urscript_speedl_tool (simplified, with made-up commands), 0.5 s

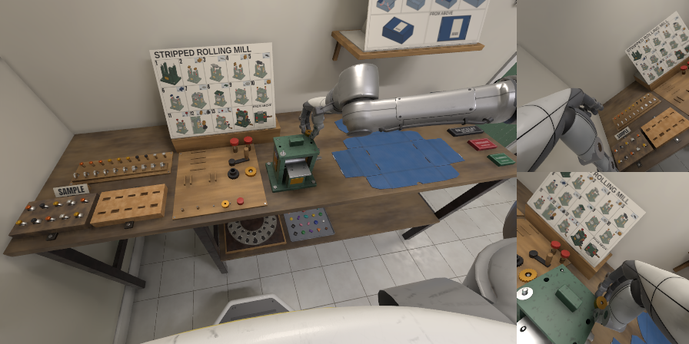R 166 430 508, 2 100 -1, -34 1 94, 20, tips 16 33 133, 27 67 135, 6 71 136, -11 47 60. L -569 156 219, 0 100 0, 16 0 -99, 104, tips 9 10 133, 25 -112 135, 6 -113 135, -11 -113 131. Base. Head -9 51. Camera 603, 0 78 62, 100 0 0

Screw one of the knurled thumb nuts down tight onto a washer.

right: speedl(in_tool([-0.004, 0.002, -0.001, 0.00, -0.01, -1.55]), a=5)
right: rq_move(201)
right: set_thumb([-0.001, -0.008, -0.001])
right: set_index([0.000, 0.008, 0.001])
right: set_middle([0.000, 0.003, 0.000])
right: set_ring([0.000, 0.000, 0.000])
left: speedl(in_tool([-0.001, -0.001, 0.001, 0.00, 0.00, 0.00]), a=5)
left: rq_move(0)
left: set_thumb([0.000, 0.000, 0.000])
left: set_index([0.000, 0.000, 0.000])
left: set_middle([0.000, 0.000, 0.000])
left: set_ring([0.000, 0.000, 0.000])
set_base([0.000, 0.000, 0.000])
set_head([0.00, 0.00])
